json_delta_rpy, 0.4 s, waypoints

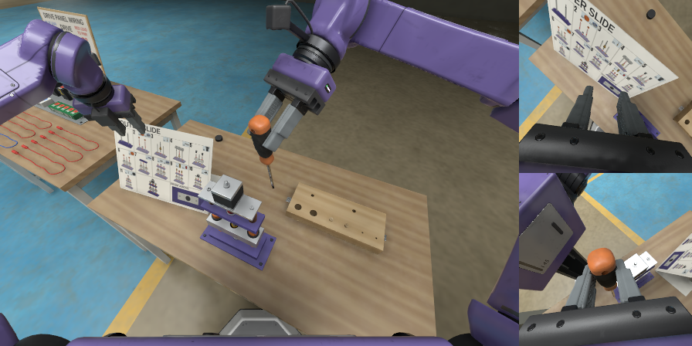R 386 -8 488, -47 55 -69, 79 61 -4, 33. L 546 332 384, 34 6 -94, 17 -99 0, 38. Base. Head 0 50. Camera 127 0 702, 64 0 -77, 0 -100 0

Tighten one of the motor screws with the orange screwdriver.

{"right": {"position": {"x": -6.0, "y": 24.0, "z": -34.0}, "rotation": {"roll": 8.6, "pitch": 3.6, "yaw": 17.2}, "grip": 0.24}, "left": {"position": {"x": -0.5, "y": -0.2, "z": -0.2}, "rotation": {"roll": -0.3, "pitch": 0.3, "yaw": 0.2}}, "base": {"forward": 0.3, "left": 0.0, "turn_left": 0.0}}
